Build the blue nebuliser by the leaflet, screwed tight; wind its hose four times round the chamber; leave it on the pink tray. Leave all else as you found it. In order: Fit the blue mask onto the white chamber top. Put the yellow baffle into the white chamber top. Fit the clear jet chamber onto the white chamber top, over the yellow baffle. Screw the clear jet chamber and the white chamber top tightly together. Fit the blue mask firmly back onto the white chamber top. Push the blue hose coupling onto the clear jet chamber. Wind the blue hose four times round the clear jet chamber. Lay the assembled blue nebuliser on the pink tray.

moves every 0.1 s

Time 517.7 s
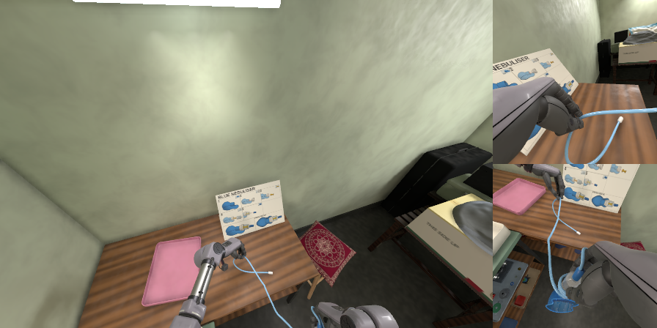C540 R560698258469581451480545587027t513529624i523571625m505572626r488543556l472540551e567660182 L497719331546589492449519416000t515463625i521447626m505449626r489453622l472451609e456650242 E506540

R460495468487508524500 L508508496498498496500
R460486473487508525500 L509508493497497496500
R462477481487506525500 L508507492496497495500
R465467492488504525500 L507503493495498493500
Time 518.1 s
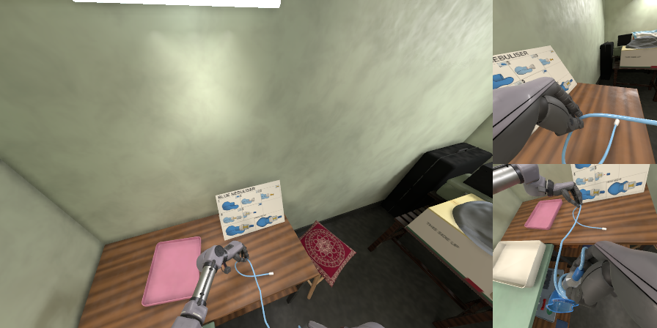C540 R543692246440556443472552581027t513529624i523571625m505572626r488543556l472540551e570659173 L501722328551585490453519414000t515463625i521447626m505449626r489453622l472451609e456650241 E506540

R468458501490503525500 L504497496494498492500
R474452511494501524500 L503488500493498491500
R480449518497500522500 L503483502493498490500
R486448525500499521500 L504476509494498489500
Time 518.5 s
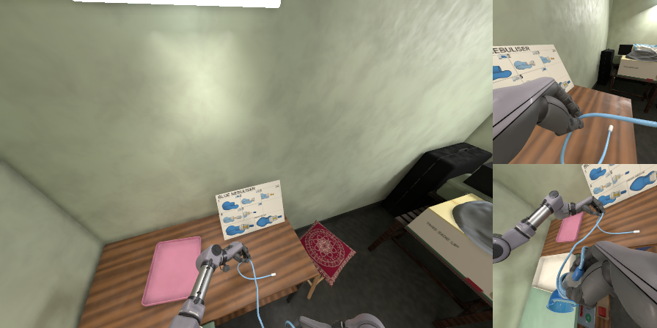C540 R531673248426528440457548576027t513529624i523571625m505572626r488543556l472540551e575658177 L503718327562577484458516411000t515463625i521447626m505449626r489453622l472451609e455650242 E506540

R490449528502499519500 L505473512494498488500
R493453528504500517500 L507472514495497488500
R495459525504501515500 L506475513496497490500
R497467521504501512500 L506478512497498492500
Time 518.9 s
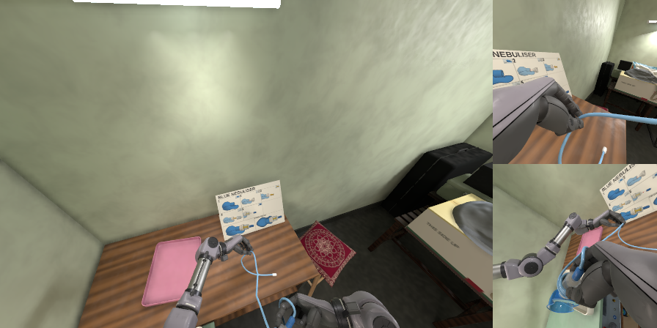C540 R528653259421513440446533577027t513529624i523571625m505572626r488543556l472540551e581657188 L505707332574565482463516408000t515463625i521447626m505449626r489453622l472451609e453648246 E506540

R498474518503501510500 L505483509497498493500
R498484511502500506500 L502489506
hold
hold
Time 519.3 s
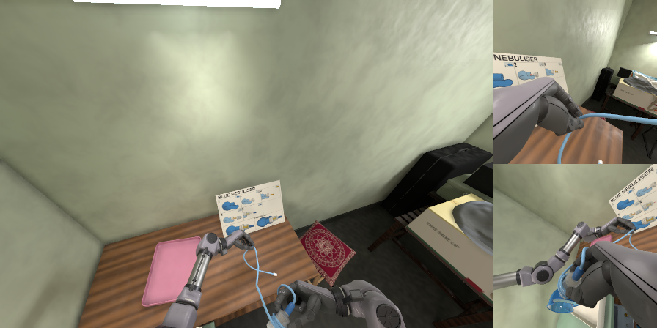C540 R527646264420508440444526578027t513529624i523571625m505572626r488543556l472540551e581657193 L507702335578560482466516407000t515463625i521447626m505449626r489453622l472451609e453647247 E506540

hold
hold
hold
R499487509502501506500 L502492504499499497500
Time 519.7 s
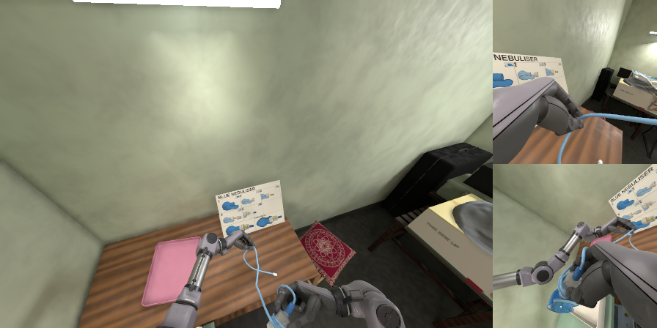C540 R527646264420507440444526578027t513529624i523571625m505572626r488543556l472540551e581657193 L507702335578560482466516407000t515463625i521447626m505449626r489453622l472451609e453647247 E506540

R497474519504501511500 L504484508497498493500
R496463528506502515500 L506478512496497491500
R496459532506503518500 L506479512494496490500
R496458537507505521500 L507481509493495489500
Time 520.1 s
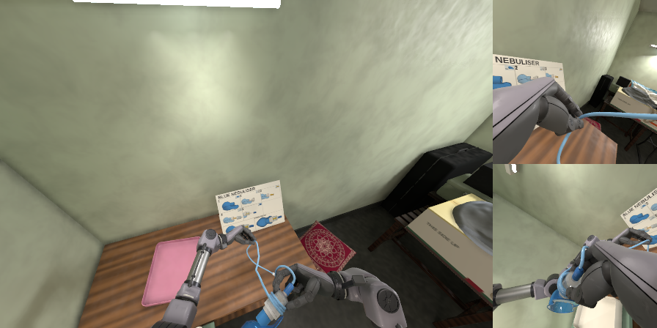C540 R526632274418496442442509581027t513529624i523571625m505572626r488543556l472540551e581656202 L509694338585550482472514405000t515463625i521447626m505449626r489453622l472451609e453645250 E506540

R496460542507507522500 L506485507492495489500
R496462546508509522500 L505489504490494489500
R495466548508511521500 L505492503489494490500
R494471551508513520500 L505496501489494491500
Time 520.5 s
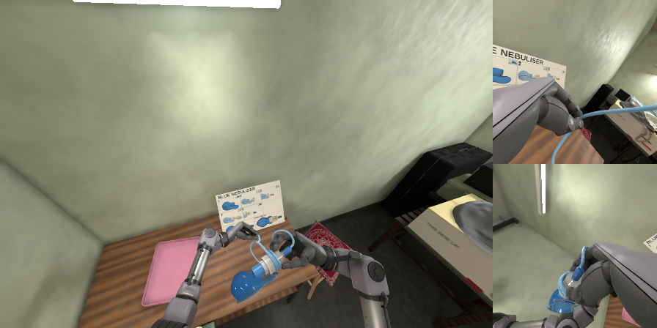C540 R524616292416477450453483587027t513529624i523571625m505572626r488543556l472540551e574654216 L512689341592534483481505402000t515463625i521447626m505449627r489453622l472451609e453645250 E506540

R492475554508515518500 L504498500488494491500
R491480554509517514500 L503500499488494491500
R489483556510519511500 L504499498488495491500
R487487557510521507500 L505497498489496492500
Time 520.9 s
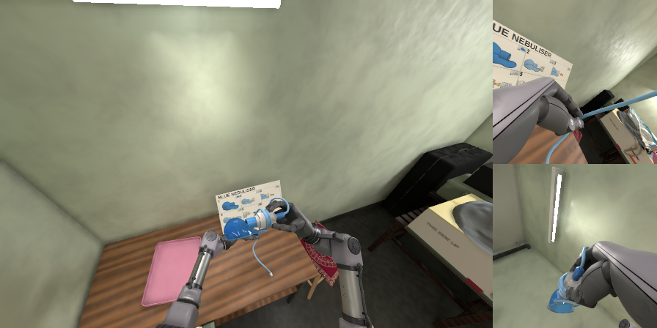C540 R520607315413465465478464591027t513529624i523571625m505572626r488543556l472540551e564650230 L514688340597520486488490401000t515463625i521447626m505449627r489453622l472451609e454646248 E506540

R486488557511523503500 L506496499489496492500
R487490555512525498500 L507494498489497492500
R489492553512526494500 L508491498490498492500
R491495547512525491500 L508489499491499493500
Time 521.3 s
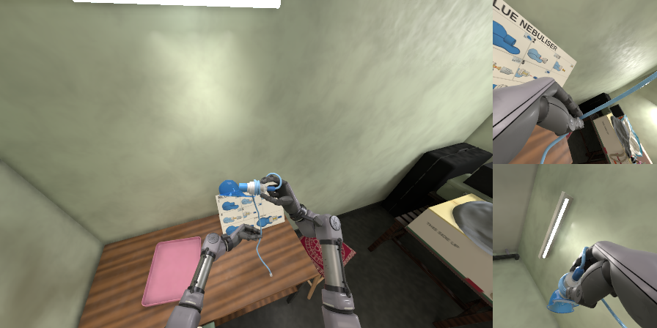C540 R515602338406469489507449586027t513529624i523571625m505572626r488543556l472540551e558642243 L516684340599507489491476403000t515463625i521447626m505449627r489453622l472451609e455647246 E506540

R491497543512525488500 L507490498492500494500
R493501538511523486500 L506491498493501495500
R494504535511522484500 L504492498494502496500
R496506531511521482500 L503493498494502497500
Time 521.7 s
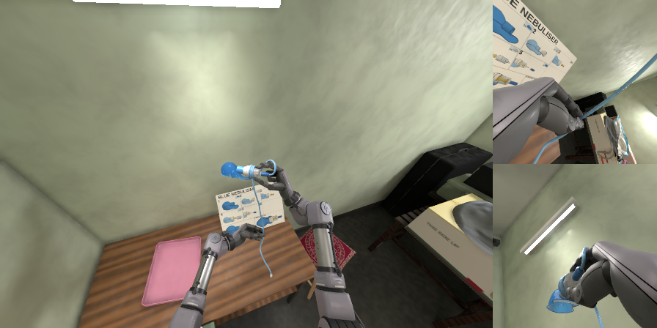C540 R512603356402486516521433571027t513529624i523571625m505572626r488543556l472540551e555634251 L519680339599498488488467406000t515463625i521447626m505449627r489453622l472451609e457648245 E506540

R496507528511520480500 L502494499495503498500
R498509525510518479500 L501497498495503499500
R500511524510517478500 L500497499496503500500
R503513522509516478500 L498499500497503501500
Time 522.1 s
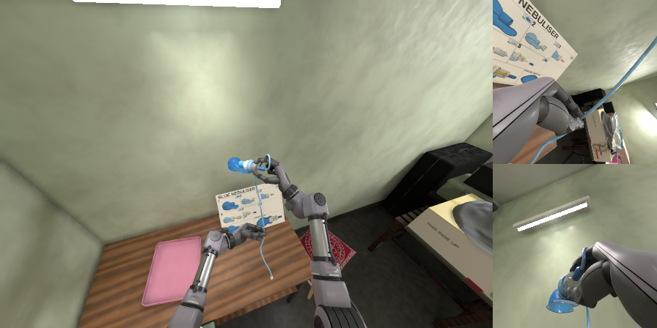C540 R512607367409509541516418554027t513529624i523571625m505572626r488543556l472540551e553630255 L519678338599495484484461410000t515463625i521447626m505449627r489453622l472451609e457647246 E506540

R505515521508515477500 L497501500497503502500
R507514518507513479500 L495502501498502503500
R507514515506511480500 L495503501498502503500
R507515512504509483500 L495504501499502503500
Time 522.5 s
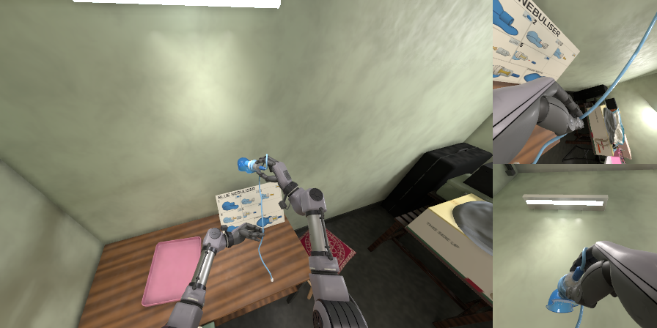C540 R515614375424530558499410544027t513529624i523571625m505572626r488543556l472540551e552627257 L518679338598498481482457412000t515463625i521447626m505449627r489453622l472451609e456646247 E506540

R506512510503507486500 L495504501499502503500
R504507505501504492500
R502502502 L500501500500500501500
hold
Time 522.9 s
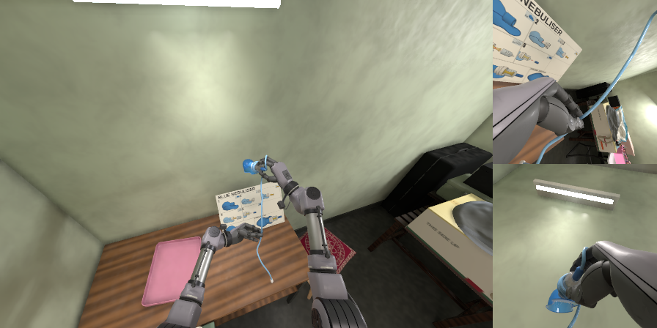C540 R517618378433538564490410542027t513529624i523571625m505572626r488543556l472540551e551626258 L516680339598501479482456412000t515463625i521447626m505449627r489453622l472451609e456645249 E506540

hold
hold
hold
hold
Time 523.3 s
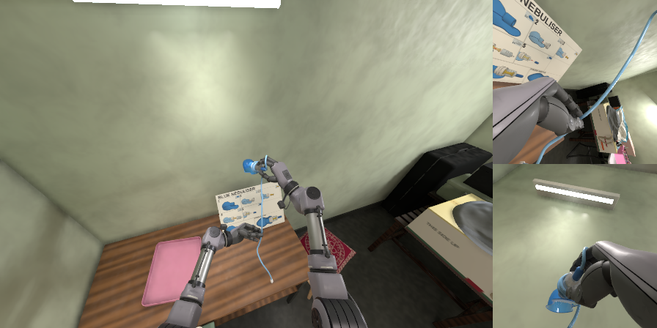C540 R517618378433538564490410542027t513529624i523571625m505572626r488543556l472540551e551626258 L517680339598501479482456412000t515463625i521447626m505449627r489453622l472451609e456645248 E506540

hold
hold
L504495494t501484495
L508490488t501485495i499510496
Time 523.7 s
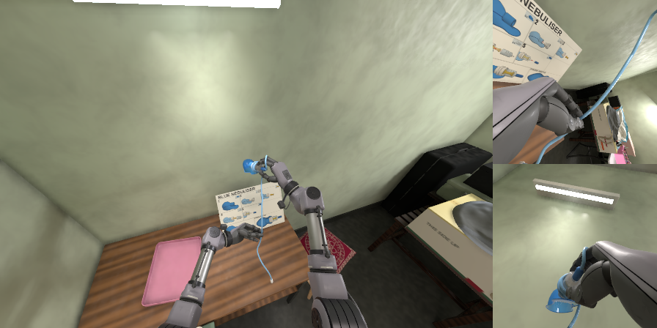C540 R517618378433538564490410542027t513529624i523571625m505572626r488543556l472540551e552626258 L517680338598501479482456412000t515463625i521447626m505449627r489453622l472451609e456646247 E506540

L510488483t501486496i499509497
L510488484
R500500500501500500500 L510487485t501487496m500506498
L510488486
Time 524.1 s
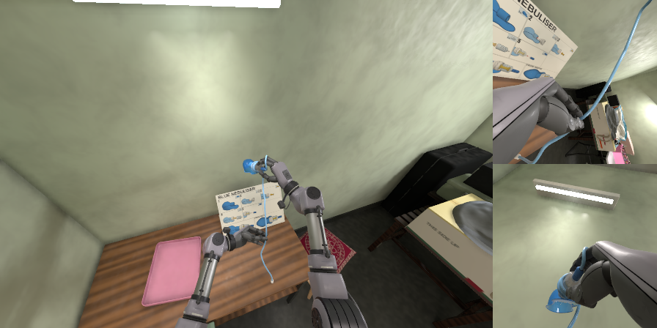C540 R517618378433538564490410542027t513529624i523571625m505572626r488543556l472540551e552626258 L521675332598501480482456412000t515464626i521447626m505449627r489453622l472451609e461650238 E506540

L506493490
L502498496
hold
Lt501487496
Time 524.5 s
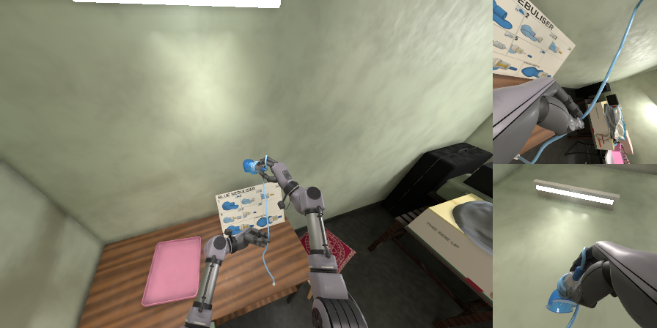C540 R517618378433537564490410542027t513529624i523571625m505572626r488543556l472540551e552626258 L523673329598501480482456412000t515464626i521447626m505450627r489453622l472451609e462651235 E506540

hold
hold
hold
hold
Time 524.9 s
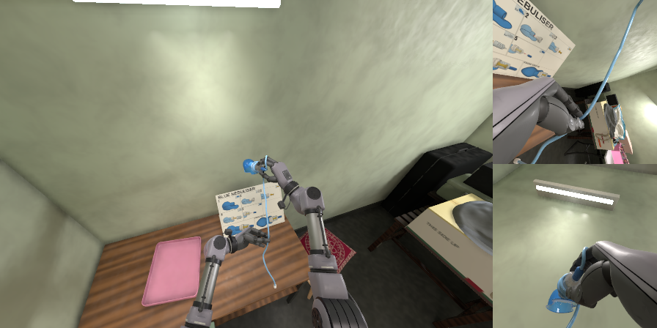C540 R517618378433537564490410542027t513529624i523571625m505572626r488543556l472540551e552626258 L523673329598501479482456412000t515464626i521448626m505450627r489453622l472451609e462651235 E506540

R501500501500500499500
R505503503502503494500 L498502502498502501500
R511507506504506487500 L496505506496503502500
R515511508506507482500 L493507510495504503500
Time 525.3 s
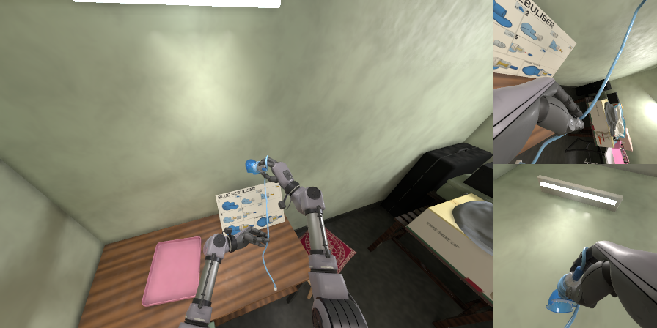C540 R519620380439541568483410540027t513529624i523571625m505572626r488543556l472540551e552626258 L522674330597501477481453414000t515464626i521448626m505450627r489453622l472451609e461650238 E506540

R517512508506507479500 L491509511495505504500
R517513507506507476500 L489510513495505505500
R516513505506505474500 L489510514496505506500
R515512503505503474500 L489509514497505507500
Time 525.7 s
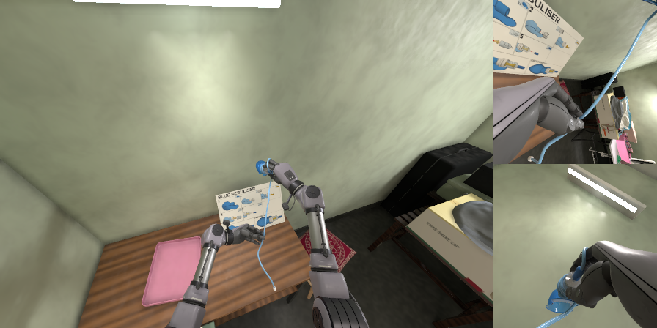C540 R527625383461552576458416535027t513529624i523571625m505572626r488543556l472540551e552626258 L518678335595506470478446419000t515464626i521448626m505450627r489453622l472451609e458645248 E506540

R514510502503502474500 L492507514498505507500
R513508500501500473500 L495505514501505508500
R514506499499499472500 L497503513504505509500i499508497
R518502498496499473500 L502500511508506510500
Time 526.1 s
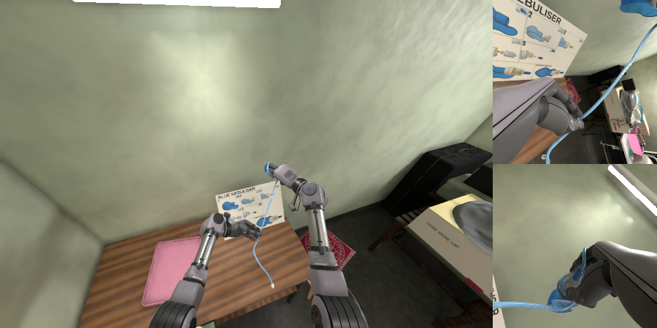C540 R533629383482561578430437533027t513529624i523571625m505572626r488543556l472540551e551624259 L515680340592516464478445420000t515464626i521448626m505450627r489453622l472451609e457637259 E506540

R521500497494500474500 L506496510512507510500
R527495497491502475500 L511489511516508509500
R532490497488504477500 L514484512518509509500
R536486495486507478500 L516479512519510508500
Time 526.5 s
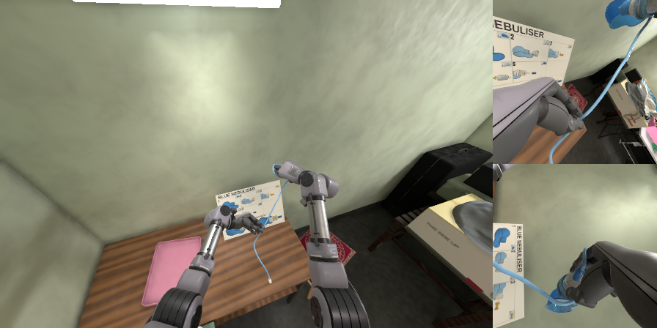C540 R545628381507571570414469540027t513529624i523571625m505572626r488543556l472540551e551619263 L518678344584535459475459412000t515464626i521447626m505450627r489453622l472451609e461631264 E506540

R537484494485509480500 L516476512520511508500
R533486492484511484500 L513478510519511507500
R529490491485511488500 L510482508517510507500
R521495491487510492500 L506488506513508505500
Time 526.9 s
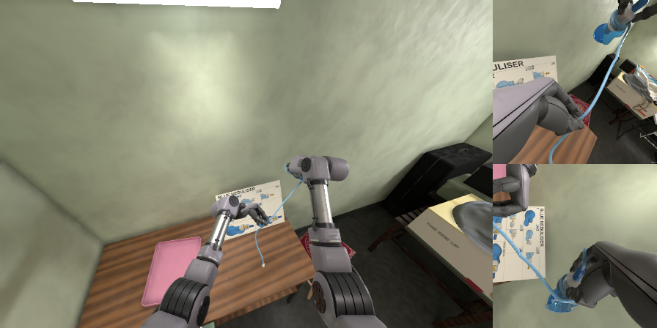C540 R560623377533579551416499555027t513529624i523571625m505572626r488543556l472540551e551609268 L523670349573555459465480409000t515464626i521447626m505450627r489453622l472451609e466625267 E506540

R515498491489509494500 L504492503510507504500
R508499495494506496500 L501496502
hold
L500501500500500500500
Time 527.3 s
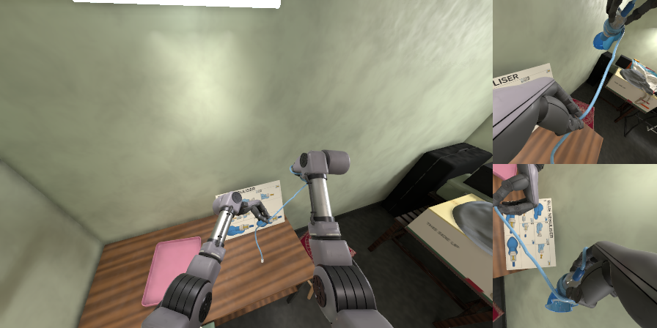C540 R564623375541582540422510562027t513529624i523571625m505572626r488543556l472540551e550606269 L524668350569561460459486410000t515464626i521447626m505450627r489453622l472451609e467622268 E506540

hold
hold
hold
hold
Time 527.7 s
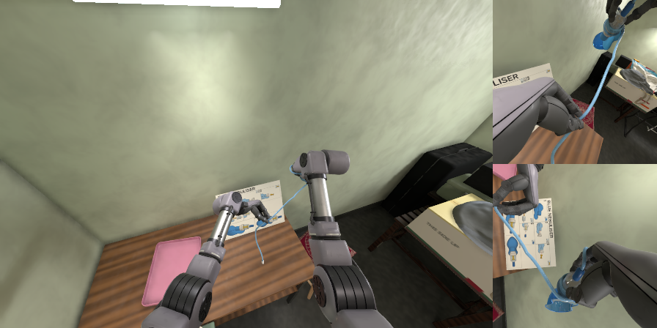C540 R564623375541582540422510562027t513529624i523571625m505572626r488543556l472540551e550606269 L524668350569561460459486410000t515464626i521447626m505450627r489453622l472451609e467622268 E506540

hold
hold
hold
R506501494494505498500 L500498501505503502500
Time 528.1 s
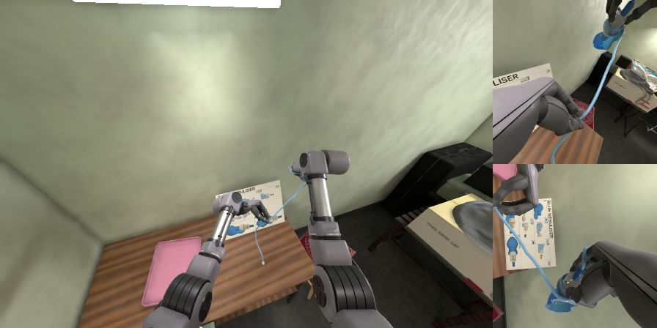C540 R564623375541582540422510562027t513529624i523571625m505572626r488543556l472540551e550606269 L524668350569561460459486410000t515464626i521447626m505450627r489453622l472451609e467622268 E506540

R513504488488510496500 L500496502510506504500
R516507482484514496500 L501496503513508506500
R516511477482516496500 L501499502514509506500
R513516473480519497500 L500504501515510506500
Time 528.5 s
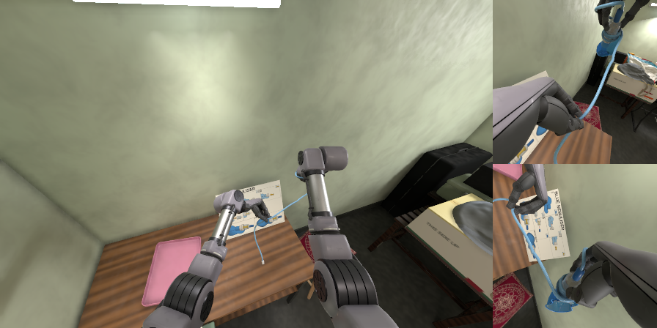C540 R570626367550585515434526571027t513529624i523571625m505572626r488543556l472540551e550601271 L524667351560572464451498413000t515464626i521447626m505450627r489453622l472451609e468621268 E506540

R510522470479520499500 L497510500515509505500
R504530467479520501500 L494517499512506505500
R499535466480519503500 L491524498510503504500
R493541466481518505500 L488529497507501503500
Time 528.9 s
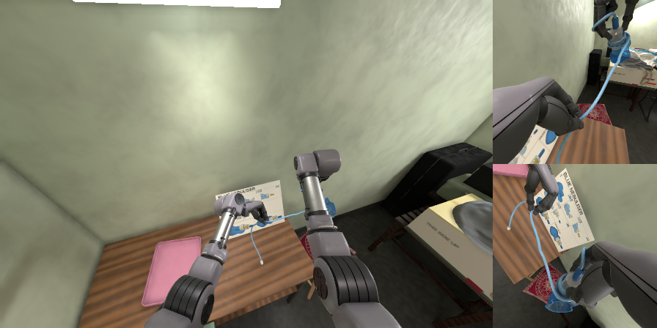C540 R572637353548584477454547575027t513529624i523571625m505572626r488543556l472540551e550600271 L522674351552581473443509418000t515464626i521447626m505450627r489453622l472451609e468624267 E506540

R490542467482517506500 L485533496506499503500
R487543469484515506500 L485534495504498503500
R484544470486513507500 L484536494503497502500
R482544472487512508500 L483536493502496502500
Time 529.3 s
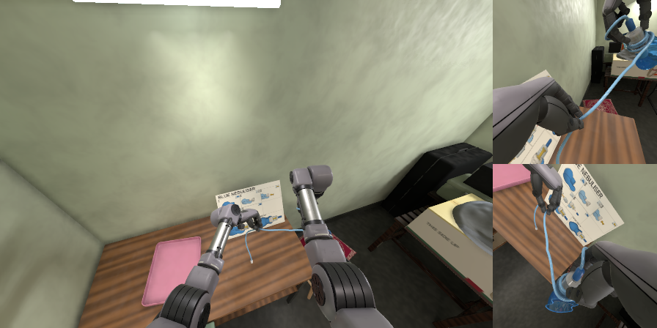C540 R567655339533579449466561572027t513529624i523571625m505572626r488543556l472540551e549606269 L516688349549585479444512418000t515464626i521447626m505450627r489453622l472451609e465629264 E506540

R480544472488511510500 L482537492502494502500
R480543472489511510500 L482536491501494502500
R478543473490510511500 L480535491501494502500
R476543472491510512500 L478534492501494502500
